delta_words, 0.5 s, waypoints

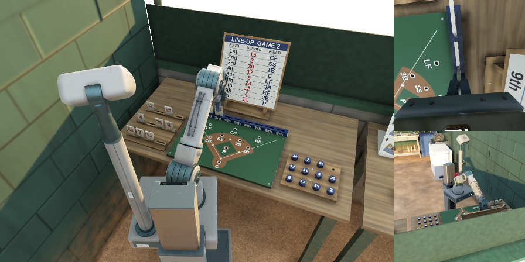R 64 1099 1255, 0 100 0, 41 0 91, 5. Base. Camera 1990, -4 71 70, 100 5 0

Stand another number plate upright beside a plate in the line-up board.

R down 14 tipaway 0 close 5 B500500500
